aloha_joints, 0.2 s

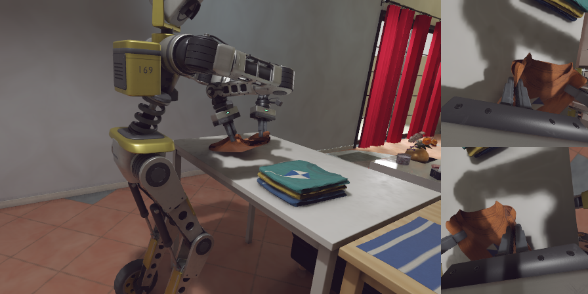R joints 79 11 -106 119 -115 105 20, 311 -67 851, 26 -37 -89, -96 -5 -26, 6. L joints 76 5 -90 60 -78 73 -43, 466 -72 852, -23 -35 -91, -97 10 20, 6. Torso joints 405. Base. Camera -388 -944 1130, 56 78 -28, 82 -57 6
[1.324, 0.082, -1.571, 1.051, -1.365, 1.277, -0.742, 0.06, 1.379, 0.198, -1.855, 2.071, -2.012, 1.836, 0.356, 0.06, 0.405, 0.000, 0.000, 0.000]

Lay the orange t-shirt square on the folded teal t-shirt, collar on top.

[1.331, 0.117, -1.547, 1.092, -1.346, 1.278, -0.745, 0.06, 1.441, 0.154, -1.866, 2.055, -1.931, 1.844, 0.370, 0.06, 0.406, 0.000, 0.000, 0.000]
